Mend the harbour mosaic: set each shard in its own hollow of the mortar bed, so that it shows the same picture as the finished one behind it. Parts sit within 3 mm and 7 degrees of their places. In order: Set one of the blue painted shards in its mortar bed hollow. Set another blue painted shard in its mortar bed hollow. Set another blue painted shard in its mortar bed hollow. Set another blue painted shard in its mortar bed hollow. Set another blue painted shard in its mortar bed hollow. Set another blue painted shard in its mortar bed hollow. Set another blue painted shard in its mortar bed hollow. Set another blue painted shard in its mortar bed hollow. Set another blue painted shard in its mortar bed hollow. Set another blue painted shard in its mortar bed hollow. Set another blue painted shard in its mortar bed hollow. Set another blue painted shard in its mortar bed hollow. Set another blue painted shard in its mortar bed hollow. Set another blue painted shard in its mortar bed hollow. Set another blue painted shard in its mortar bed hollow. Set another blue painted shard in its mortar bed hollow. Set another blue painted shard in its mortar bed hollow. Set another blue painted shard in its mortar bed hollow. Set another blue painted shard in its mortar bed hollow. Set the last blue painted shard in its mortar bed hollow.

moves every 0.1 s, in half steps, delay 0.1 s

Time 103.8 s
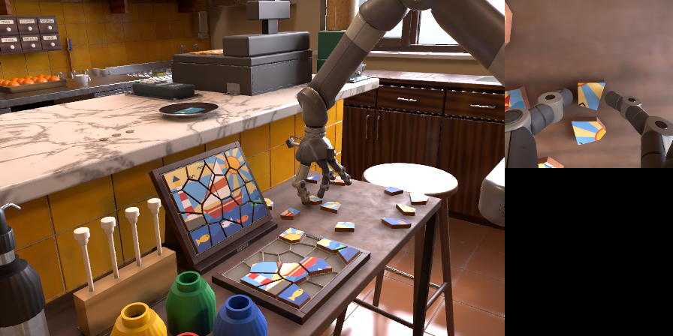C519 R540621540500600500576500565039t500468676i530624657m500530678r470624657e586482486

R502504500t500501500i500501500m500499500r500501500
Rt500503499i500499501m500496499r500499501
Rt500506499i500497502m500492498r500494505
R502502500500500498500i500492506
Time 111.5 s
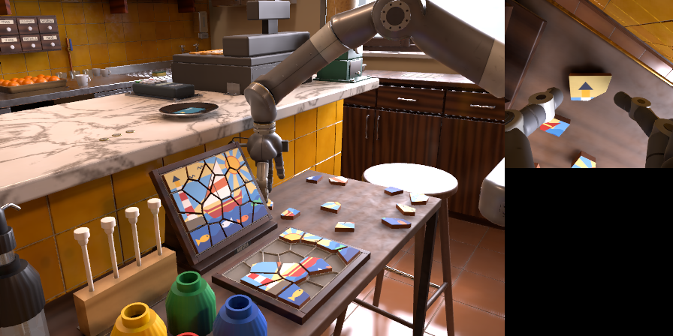C519 R505615536500600500519500598067t500454676i530624658m500544678r470619662e575497489

Rr500505496
Rr500504497
R500500500
R498504500r500505496
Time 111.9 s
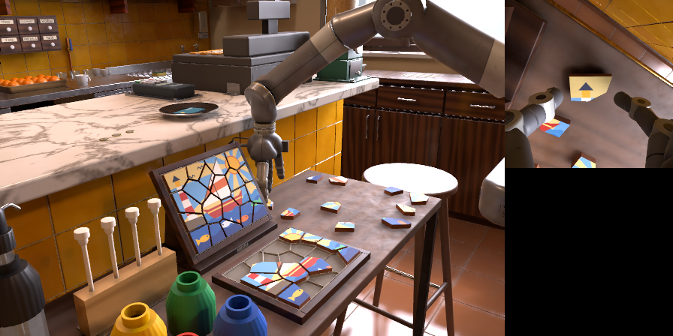C519 R505615536500600500519500598067t500454676i530624658m500544678r470619662e575496489

R498510500502502500500r500504496
R498516500
R498518500500502500500r500503497
R498518500r500503497
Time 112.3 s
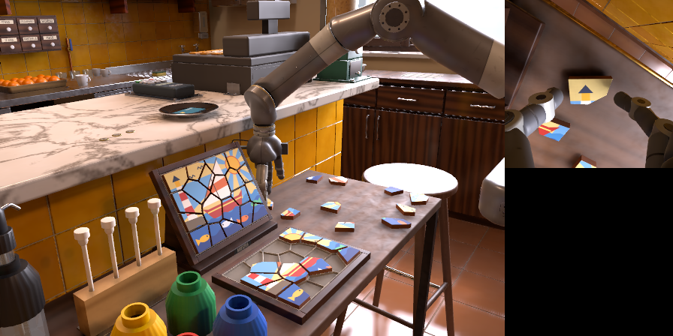C519 R504617536500600501520499598067t500454676i530624658m500544678r470621660e575497488

R500518500t500504500m500496500
R500512498t500503500i500500499r500503497
R500508500t500503500i500501499m500497500r500504496
Rt500503500i500501499m500496500r500504496
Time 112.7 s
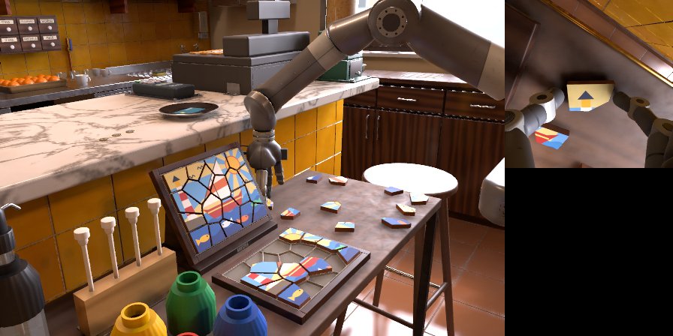C519 R504621536500600500521500598063t500455676i530624658m500542678r470620661e574500489

Rt500506499i500499500m500492499r500501499
Rt500507499i500494505m500490499r500496503
Rt500507499i500491507m500491499r500494505
Rt500507499i500493505m500493499r500494505
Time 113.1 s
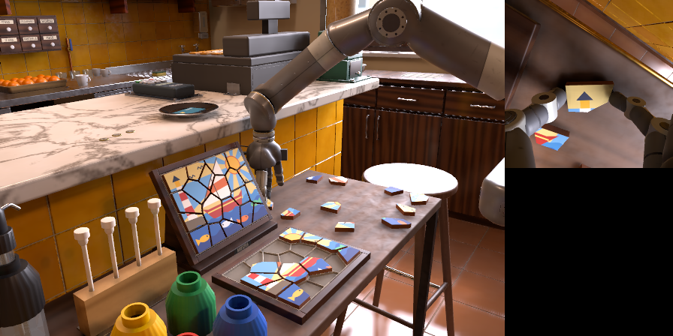C519 R504621536500600500521500598054t500458676i530618663m500536678r470617664e573500489

Rt500507499i500495503m500493499r500496503
Rt500507499i500498501m500492499r500496502
Rr500497502
hold
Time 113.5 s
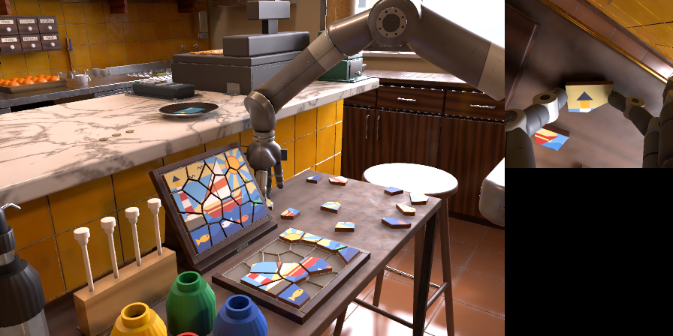C519 R504621536500600500521500598053t500460676i530605672m500536678r470610669e574500489

R502500500t500507499i500504497r500495503
R502490500r500497502
R502478500
R502468500m500491498r500498501
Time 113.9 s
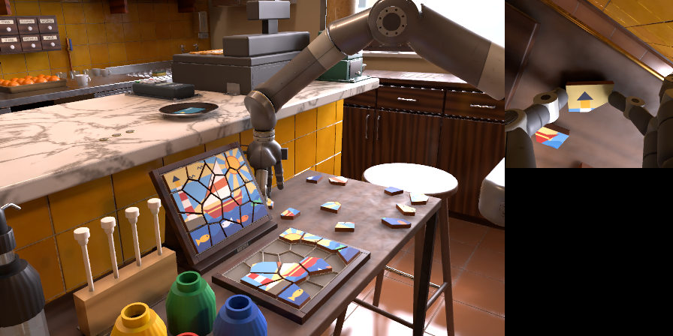C519 R504620536500600500521500598052t500460676i530602674m500536678r470606672e574499489

R504470498r500499500
R518482495500504500500
R535492491500506500500r500498501
R556492480500508500500r500495502
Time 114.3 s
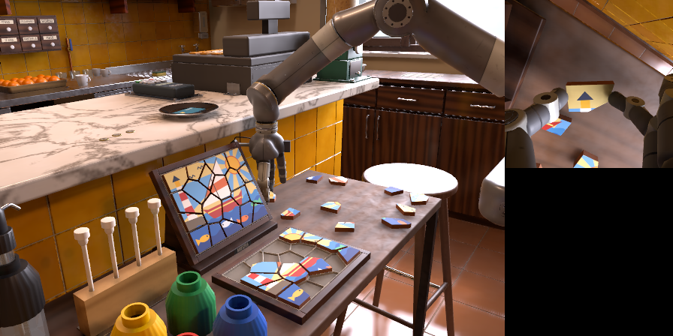C519 R507615536500600500523500597052t500460676i530602674m500536678r470604672e576495488

R571484467500510500500
R573478437498514500500r500496502
R563476409498518500500r500495502e548434449
R535486386500518498500e533452438
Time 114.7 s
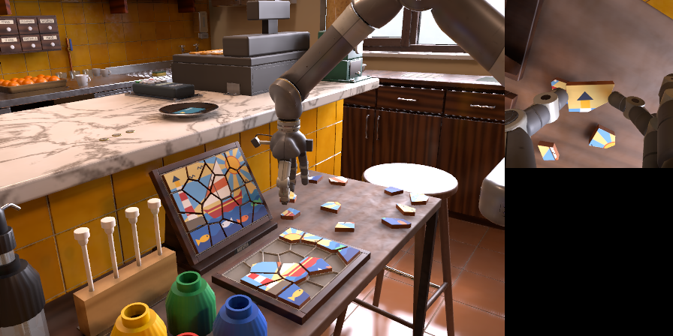C519 R523611522499600500533500594052t500460676i530602674m500536678r470598675e587479479

R504494374500518498500
R476500370500518498500
R459500375500518498500
R449500380498518498500
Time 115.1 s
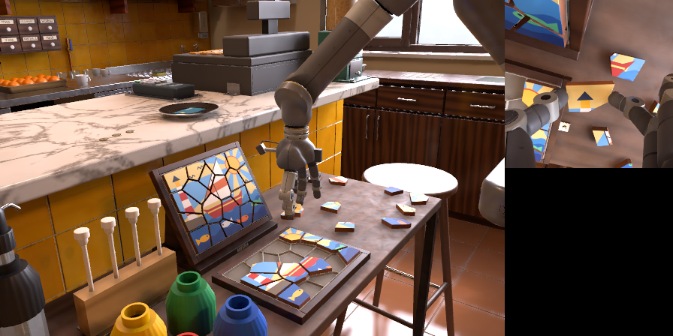C519 R519610494500600501546500589052t500460676i530602674m500536678r470595676e587475464

R441500383498518500500
R435502385500518500500
R430504386500518500500
R428506392498518500500
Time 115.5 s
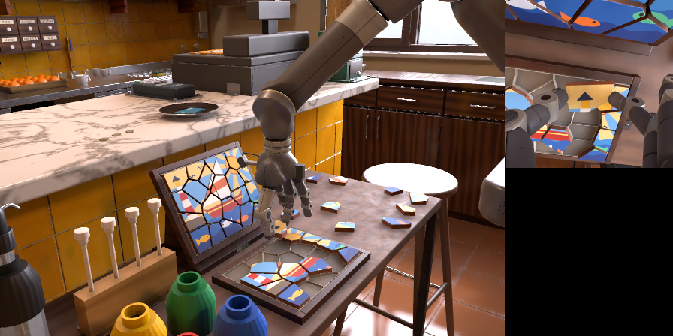C519 R507610472500600501557499582052t500460676i530602674m500536678r470595676e583479453

R429506400498516502500
R436508415500514502500
R445510430500512502500
R458510449500508502500
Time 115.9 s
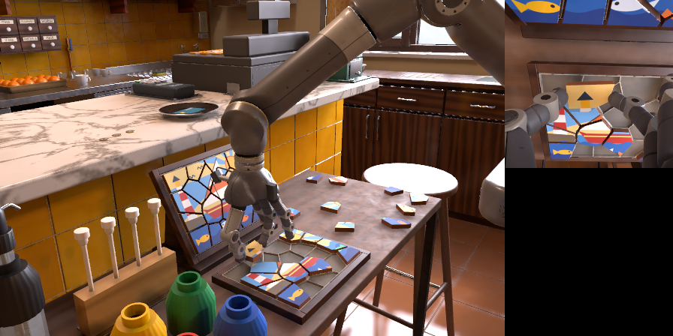C519 R491612450501600501567499574052t500460676i530602674m500536678r470595676e574491440

R473508466498506502500
R485504481
R494502494
hold
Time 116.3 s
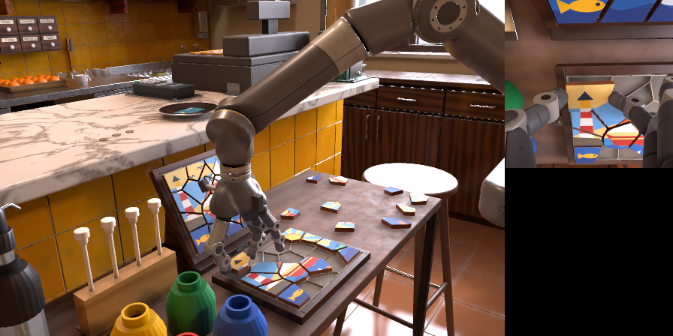C519 R487614445500600500570500572052t500460676i530602674m500536678r470595676e572495438

R500500502
hold
hold
R502502500500502500500
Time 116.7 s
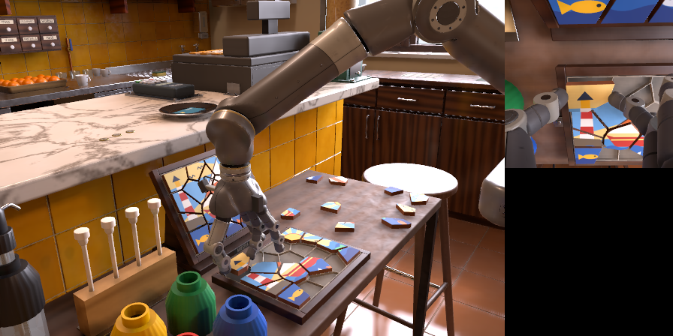C519 R487614445500600500569500572052t500460676i530602674m500536678r470595676e572495438

R502504500
R502506500
R500508500
R500510500
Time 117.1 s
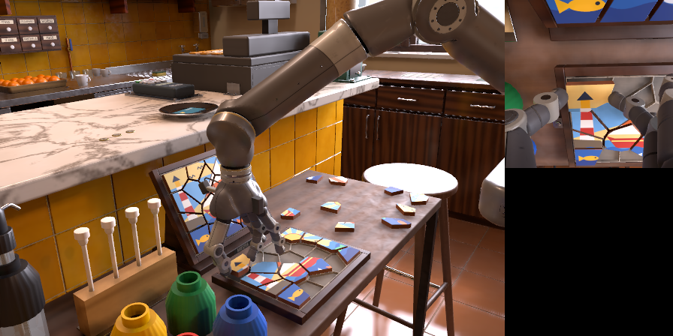C519 R487615445500600500570500571052t500460676i530602674m500536678r470595676e572495438

R500508500
R502504500
R502502500t500504500i500505497m500493499
Rt500501500i500502499m500498500
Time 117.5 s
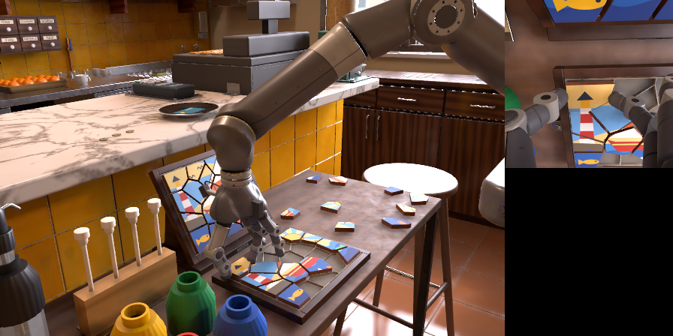C519 R487617445500600500570500571053t500460676i530602674m500536678r470595676e571496438

Rt500499500i500501500m500501500
Rt500498500i500499500m500502500
Rt500497500m500503500
Rt500497500i500505497m500504500r500507497
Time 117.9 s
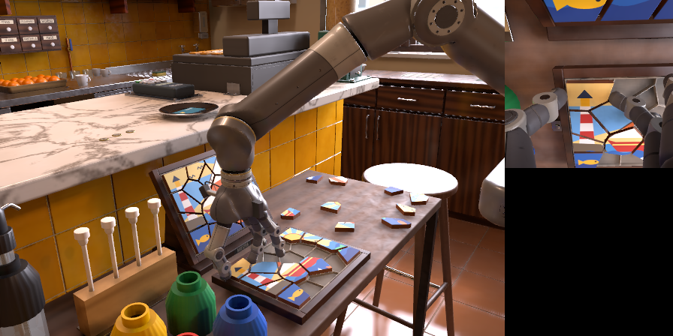C519 R487617445500600500570500571056t500458676i530601674m500538678r470595676e571496438

Ri500513491m500504500r500518490
Ri500515490r500520488
Ri500516488r500518488
Rt500499500i500511491r500513491
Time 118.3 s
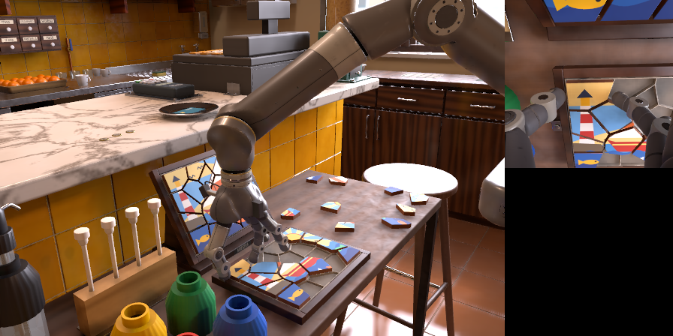C519 R487617445500600500570500571061t500457676i530615665m500542678r470612667e571496438

Ri500507494r500509493
Ri500505496r500505496
Rr500503497
hold
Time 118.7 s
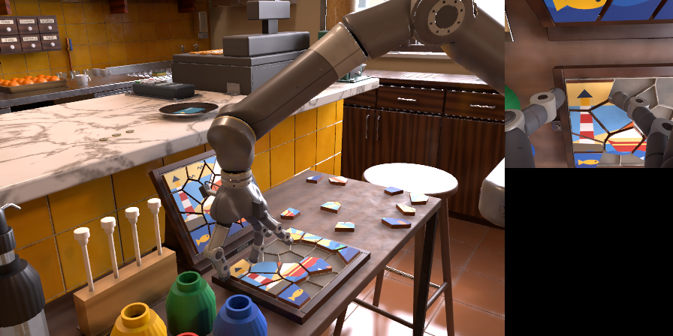C519 R487617445500600500570500571062t500456676i530624658m500542678r470624658e571496438

R500492500
R500486500
R502480502500502500500
R504480506500504500500t500503500m500497500
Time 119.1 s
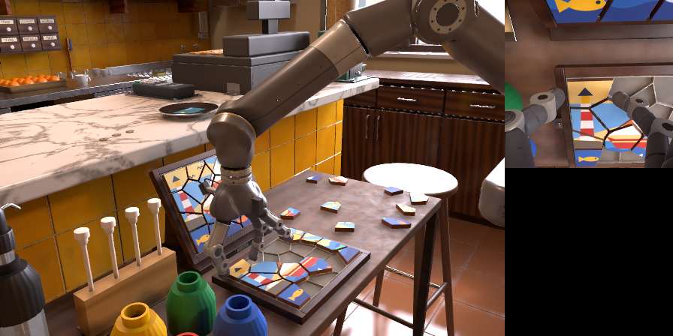C519 R487615445500600500570500571062t500456676i530625657m500542678r470624657e572495438

R513480517500508500500i500498501m500495500r500499501
R524482532500516500500i500500499m500497500r500501500
R538488551500526500500t500503499i500499500m500496499r500499501
R551494568500534500500t500501500i500502499m500501500r500499500
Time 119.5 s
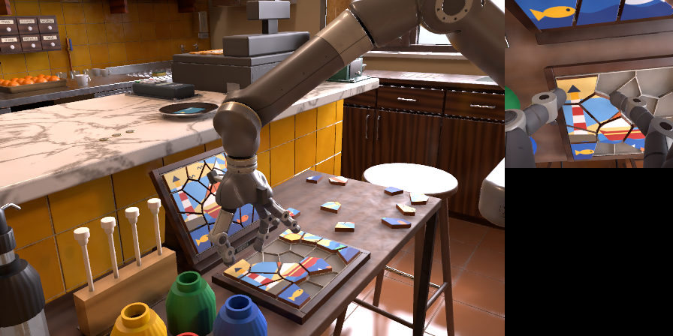C519 R491611450499600500577501564057t500458676i530623658m500538678r470625656e574491439

R566496585500542498500i500501500m500501500r500499500
R575498598500550498500r500504496
R580498606500554500500r500505496
R582498609500554500500
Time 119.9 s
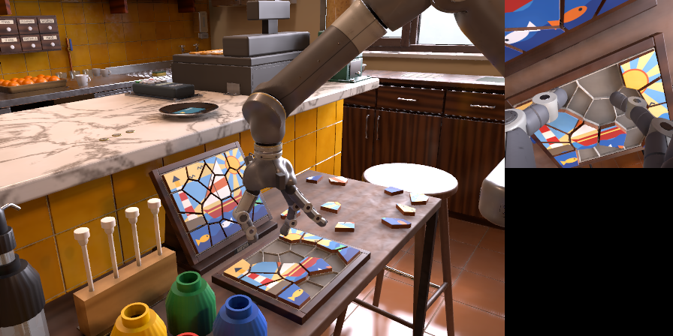C519 R508610472499600500596501529056t500459676i530625657m500539678r470621660e582481445

R582500609500554498500r500504496
R582502607500554498500r500501499
R582502609502554498500e515482537
R582502609502554498500
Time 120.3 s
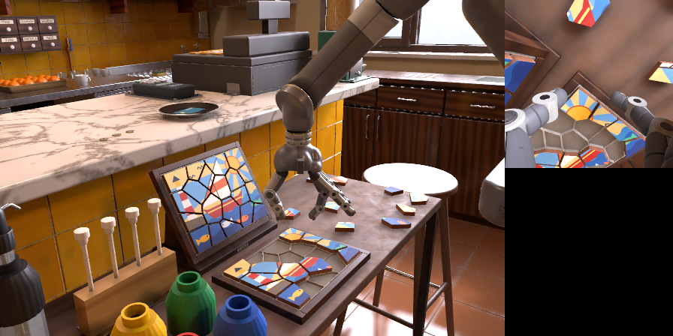C519 R526610496499600500599501488056t500459676i530624657m500539678r470625657e587476452

R582508607500554498500
R579512602500552500500
R567512589500546500500
R559512575500538498500
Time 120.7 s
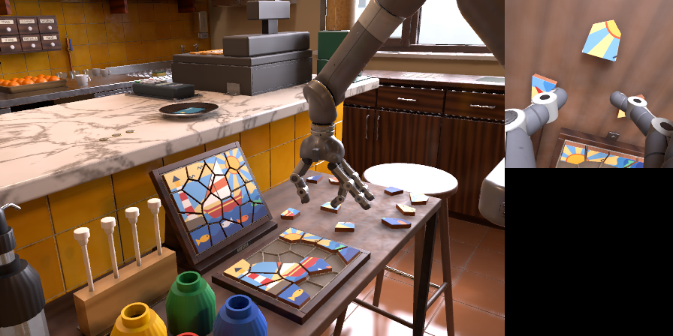C519 R542612516499600500589501454056t500459676i530624657m500539678r470624657e588475459

R542512555502528498500
R529512538502520498500
R516510521500510500500
R505506508500504500500
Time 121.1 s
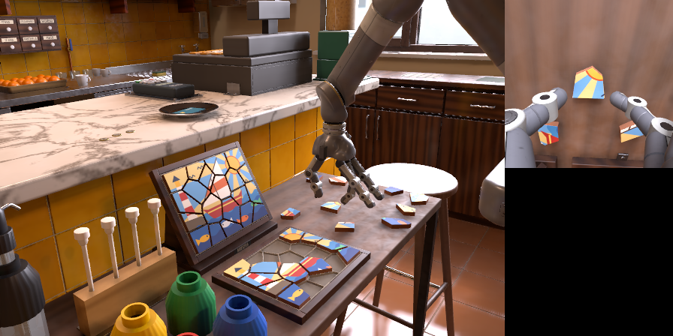C519 R551615527500600500578500437056t500459676i530624657m500539678r470624657e586477466

R502502502
hold
hold
hold
R500504500
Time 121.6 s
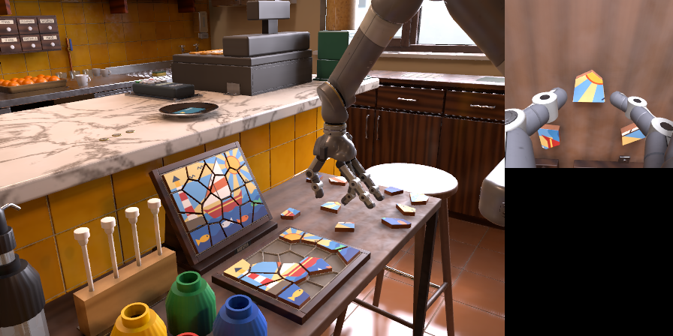C519 R551615527500600500577500437056t500459676i530624657m500539678r470624657e586477466

R500510500
R500516500500502500500
R500518500
R500518500
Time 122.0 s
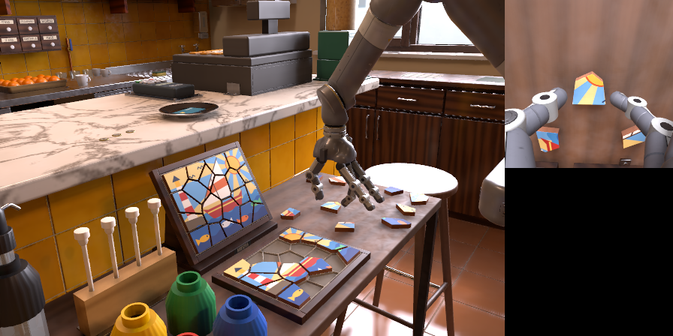C519 R551618527500600500577500436056t500459676i530624657m500539678r470624657e584479467

R502516500t500504500m500496500
R502512500t500502500r500499501
R500508500t500505499i500496503m500492499r500495504
Rt500501500i500500499m500499500r500500499
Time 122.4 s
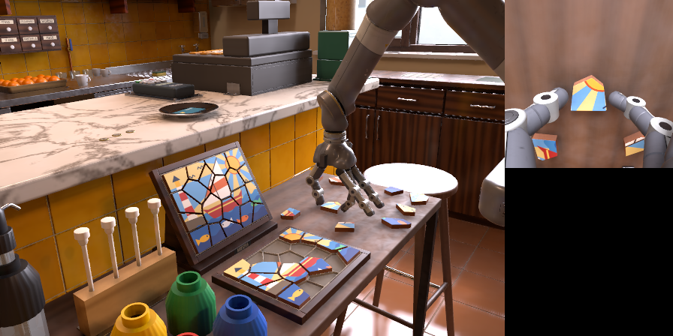C519 R551621527500600500577500436052t500461676i530624657m500536678r470624657e583480467

R500504500t500504499i500499500m500495499r500499501
Rt500506499i500493506m500492498r500493506
Ri500493506r500492506
Rt500506499i500492506m500494499r500492506
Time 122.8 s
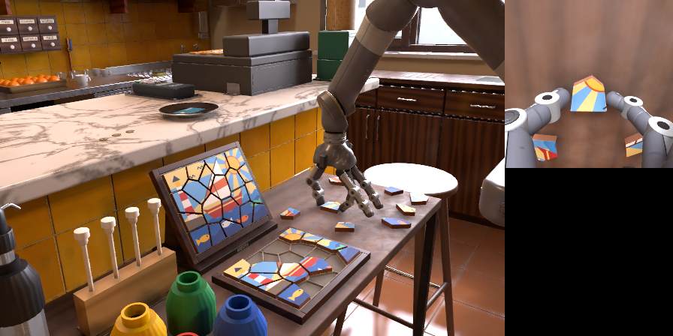C519 R551621527500600500577500436042t500464675i530620661m500530677r470619662e583480467

Ri500492506m500495500r500492506
Rt500506500i500492505r500492505
Ri500492505r500492505
Rt500506499i500492505m500494499r500492505
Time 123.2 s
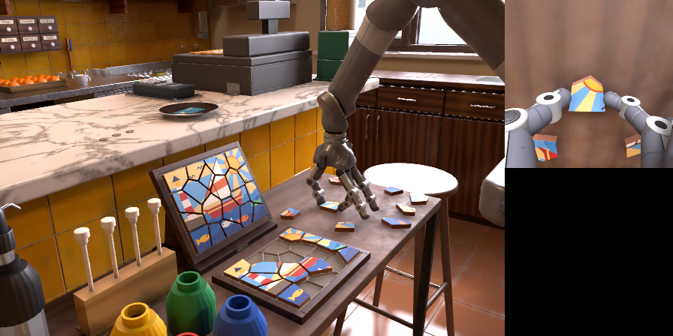C519 R551621527500600500577501436041t500465675i530611667m500529677r470611668e583480467

R502500500t500506499i500492505r500492505
R502490498i500492505m500493499r500492504
R500478498t500506499i500493504r500495502
R498468498
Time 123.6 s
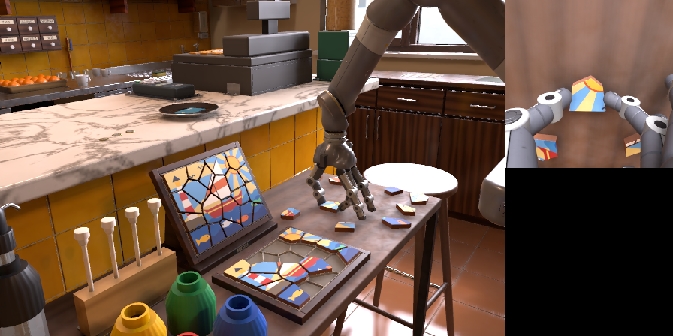C519 R551620527500600500577500436041t500466675i530600674m500530678r470599675e584479467

R496464496500496500500t500506499m500491498r500496501
R490466479498484498500
R481470458498468496500
R467478433498450496500
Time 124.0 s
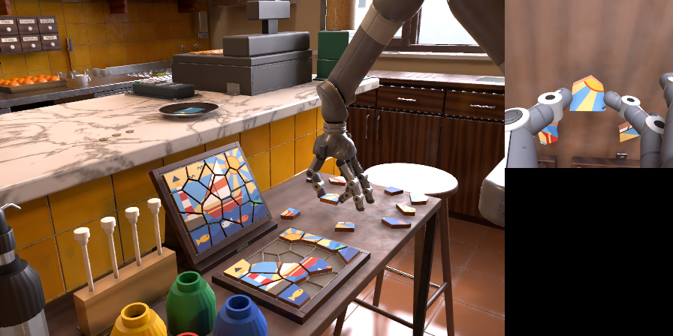C519 R550613525500600500580500440040t500466676i530597676m500530678r470595676e587476464

R457488410496434494500
R446496390499420492500
R439500375499408490500
R436502367501404490500
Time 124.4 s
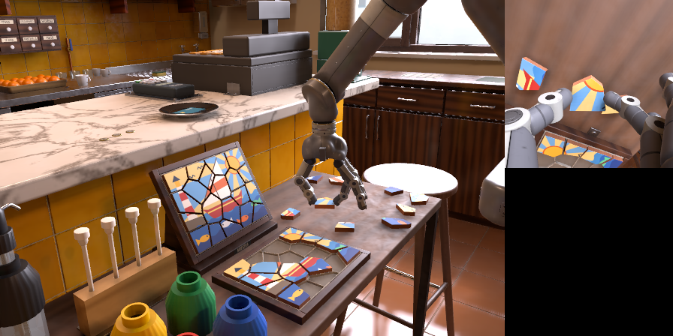C519 R539610503506600500600494494040t500466676i530597676m500530678r470594676e589474454

R440506371501406492500
R447506384503416492500
R453506400502428494500
R464506423502446496500
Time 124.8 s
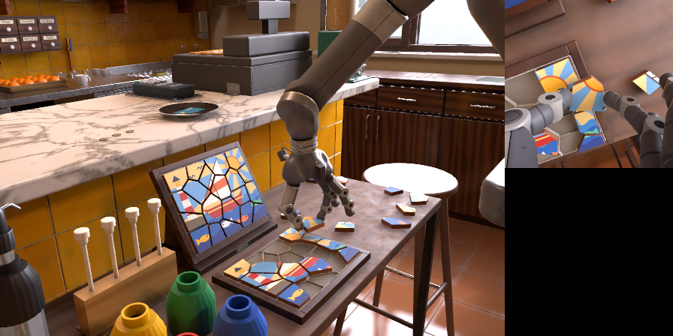C519 R528611479511599507585487552040t500466676i530597676m500530678r470594676e587476446

R476506448502462498500
R488504473500480500500
R495502490500492500500
hold
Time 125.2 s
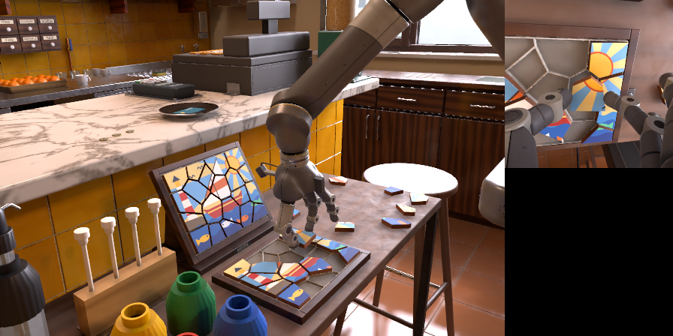C519 R522612467510599512564484575040t500466676i530597676m500530678r470594676e586478441

R500500500
hold
hold
R502502500
R502506500
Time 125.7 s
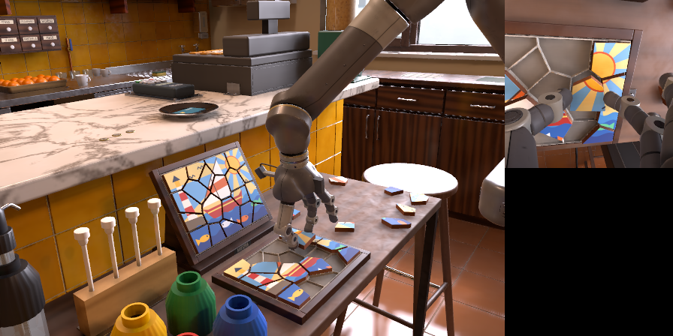C519 R522613466510599512563484576040t500466676i530597676m500530678r470594676e586478440

R500510500
R500512500
R500512500
R502510500
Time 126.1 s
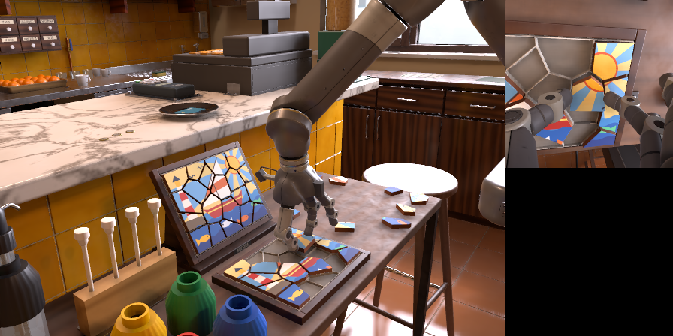C519 R522615466510599512563484576040t500466676i530597676m500530678r470594676e585479440

R500506500
R500504500t500504499m500493498
Rt500501500m500498500
Rt500499500m500501500
